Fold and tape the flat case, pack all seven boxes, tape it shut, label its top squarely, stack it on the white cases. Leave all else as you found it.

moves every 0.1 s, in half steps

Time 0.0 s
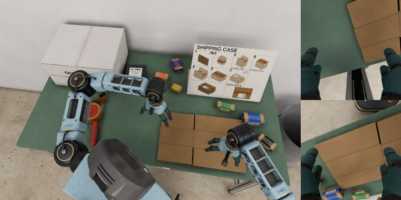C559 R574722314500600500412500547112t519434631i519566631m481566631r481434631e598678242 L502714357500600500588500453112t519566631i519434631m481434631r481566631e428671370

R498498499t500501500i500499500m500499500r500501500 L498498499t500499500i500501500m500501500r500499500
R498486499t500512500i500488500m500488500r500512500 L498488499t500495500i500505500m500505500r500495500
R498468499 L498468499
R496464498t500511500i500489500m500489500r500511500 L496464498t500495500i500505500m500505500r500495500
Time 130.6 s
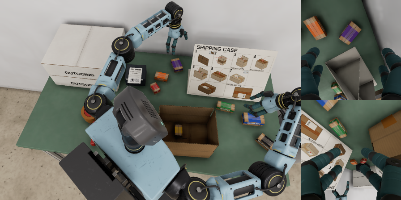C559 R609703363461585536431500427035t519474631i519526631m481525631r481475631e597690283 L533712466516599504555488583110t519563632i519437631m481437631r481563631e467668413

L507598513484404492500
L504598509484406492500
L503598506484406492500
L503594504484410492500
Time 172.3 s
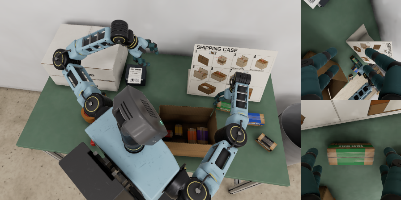C559 R601751392500600500596500471112t519435631i519566631m481565631r481435631e573691320 L495679415548585522560450562047t519532631i519468631m481469631r481532631e404672404

R500540496
R500526496
R500514496501500498500
hold
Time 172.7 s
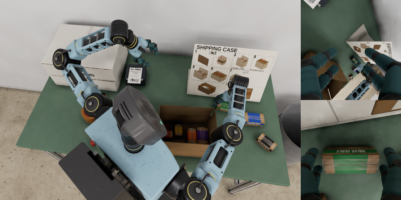C559 R601757392500600499596500471112t519435631i519566631m481565631r481435631e571692322 L495679415548585522560450562047t519532631i519468631m481469631r481532631e404672404

hold
hold
Rt500506500i500494500m500495500r500506500
R498498495t500512500i500488500m500489500r500512500
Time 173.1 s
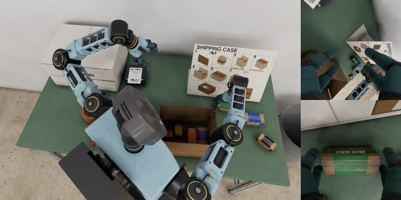C559 R601757392501600500596499472109t519438631i519563632m481563632r481438631e571693321 L495679415548585522560450562047t519532631i519468631m481469631r481532631e404672404

Rt500512500m500489500r500512500
Rt500511500i500489500m500490500r500511500
Rt500504500i500491500m500492500r500504500
Rt500505500i500492501m500492501r500508501
Rt500517501i500473501m500473501r500527501
Rt500530500i500456497m500456497r500546496
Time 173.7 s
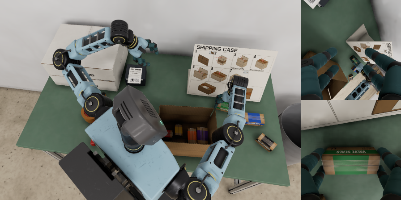C559 R601757392501600500596499472090t519448631i519553631m481553631r481447631e571693321 L495679415548585522560450562047t519532631i519468631m481469631r481532631e404672404

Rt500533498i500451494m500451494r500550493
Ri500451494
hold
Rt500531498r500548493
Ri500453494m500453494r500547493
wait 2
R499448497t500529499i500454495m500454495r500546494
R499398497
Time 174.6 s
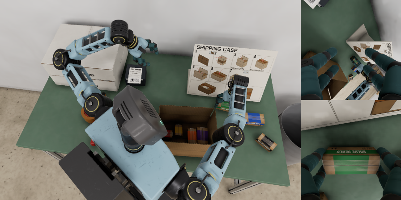C559 R601753392501600500596499471088t519449631i519553631m481553632r481448632e572692321 L495679415548585522560450562047t519532631i519468631m481469631r481532631e404672404

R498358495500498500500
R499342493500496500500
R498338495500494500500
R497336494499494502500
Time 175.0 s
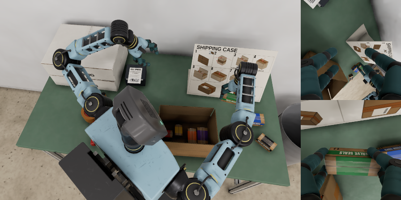C559 R601729392501600500596499473065t519453632i519534633m481555631r481451632e576682319 L495679414548585522560450562047t519532631i519468631m481469631r481532631e404672403

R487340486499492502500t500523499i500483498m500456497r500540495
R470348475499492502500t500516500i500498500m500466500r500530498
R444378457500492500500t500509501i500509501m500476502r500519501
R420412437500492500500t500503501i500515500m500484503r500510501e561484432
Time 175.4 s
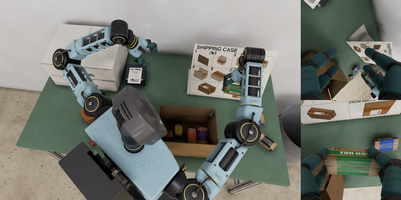C559 R595706388501600501597500478068t519454632i519537633m481558631r481451632e577672317 L495679415548585522560450562047t519532631i519468631m481469631r481532631e404672404

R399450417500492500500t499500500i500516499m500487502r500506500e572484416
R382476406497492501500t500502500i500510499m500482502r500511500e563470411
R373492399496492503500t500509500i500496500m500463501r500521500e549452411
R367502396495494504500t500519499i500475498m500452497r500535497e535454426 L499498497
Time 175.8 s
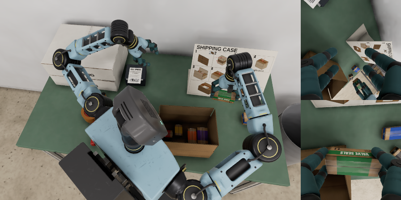C559 R577701375503600502598498482074t519453632i519543633m481557631r481451632e588668303 L495679414548585522560450562047t519532631i519468631m481469631r481532631e404672403

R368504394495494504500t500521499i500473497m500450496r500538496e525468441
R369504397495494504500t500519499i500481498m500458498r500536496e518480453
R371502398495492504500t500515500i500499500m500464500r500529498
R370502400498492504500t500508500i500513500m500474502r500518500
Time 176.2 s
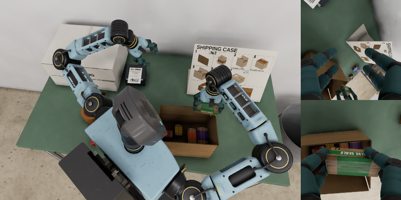C559 R556702359502600501599498486061t519455632i519532633m481557631r481452632e591663294 L496679415548585522560450562047t519532631i519468631m481469631r481532631e404672404

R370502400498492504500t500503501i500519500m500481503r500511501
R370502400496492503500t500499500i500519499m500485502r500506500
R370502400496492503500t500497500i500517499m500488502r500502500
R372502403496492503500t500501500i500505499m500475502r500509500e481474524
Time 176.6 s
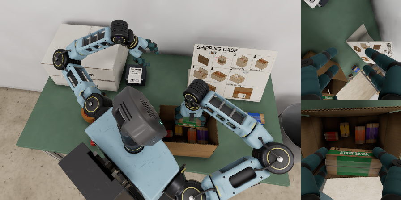C559 R535702344502600501600499490081t519451632i519548633m481557631r481449632e591661294 L496679415548585522560450562047t519532631i519468631m481469631r481532631e404672404

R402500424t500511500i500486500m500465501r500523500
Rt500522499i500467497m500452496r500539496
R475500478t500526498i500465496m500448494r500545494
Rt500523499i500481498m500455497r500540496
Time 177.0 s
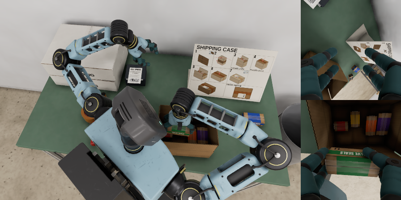C559 R525702337501600500600499492056t519454632i519526632m481556631r481451632e589658296 L495679415548585522560450562047t519532631i519468631m481469631r481532631e404672404

Rt499515500i500505501m500463500r500530499
Rt499508501i500519501m500473502r500519501
Rt500502501i500522500m500480503r500511501
Rt500498500i500522499m500484502r500505500
